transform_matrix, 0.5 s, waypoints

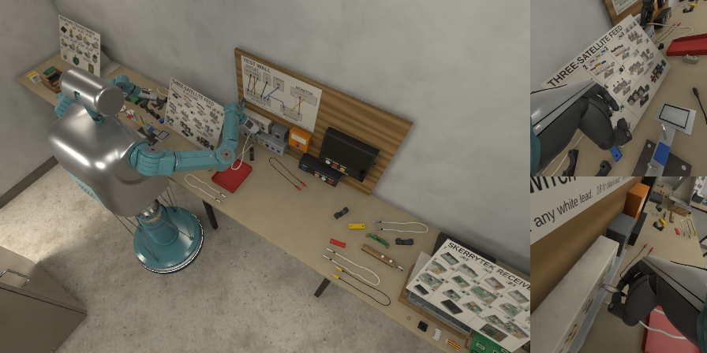R 614 -319 160, 40 23 -89, -2 -97 -26, 0, tips 18 35 106, 19 56 108, 7 44 63. L 406 207 178, -14 -22 -97, -85 53 0, 10, tips 17 -29 107, 18 -65 107, 6 -43 74. Base. Camera -268 -979 1418, 45 30 -84, 56 -83 1
right matrix: 0.918 -0.024 0.397 0.614 -0.124 -0.966 0.229 -0.319 0.378 -0.259 -0.889 0.160; gripper: 0.000; thumb: 0.018 0.035 0.106; index: 0.019 0.056 0.108; middle: 0.007 0.044 0.063
left matrix: -0.513 -0.847 -0.140 0.406 -0.818 0.532 -0.220 0.207 0.261 0.001 -0.965 0.178; gripper: 0.010; thumb: 0.017 -0.029 0.107; index: 0.018 -0.065 0.107; middle: 0.006 -0.043 0.074
base: 0.000 0.000 0.000

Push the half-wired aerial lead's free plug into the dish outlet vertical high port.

right matrix: 0.909 -0.033 0.415 0.624 -0.135 -0.966 0.219 -0.317 0.394 -0.255 -0.883 0.161; thumb: 0.020 0.053 0.095; index: 0.023 0.039 0.097
left matrix: -0.511 -0.848 -0.140 0.406 -0.819 0.530 -0.220 0.207 0.261 0.002 -0.965 0.178; gripper: 0.011; thumb: 0.017 -0.028 0.106; index: 0.018 -0.065 0.108
base: 0.000 -0.001 0.000
